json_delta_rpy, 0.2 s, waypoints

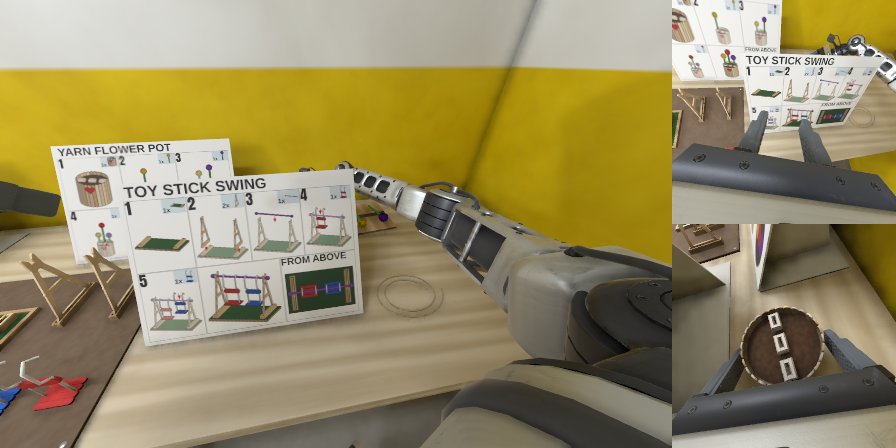R 635 -236 824, 31 66 -68, 91 -42 0, 106. L 409 100 1119, 54 -46 -71, -65 -76 0, 44. Base. Camera 114 -47 1218, 68 -44 -59, -54 -84 0

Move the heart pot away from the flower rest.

{"right": {"position": {"x": 2.1, "y": 3.6, "z": -4.7}, "rotation": {"roll": -0.1, "pitch": -0.1, "yaw": -0.1}}, "left": {"position": {"x": -0.1, "y": -0.1, "z": 0.1}}, "base": {"forward": -0.1, "left": 0.0, "turn_left": 0.0}}
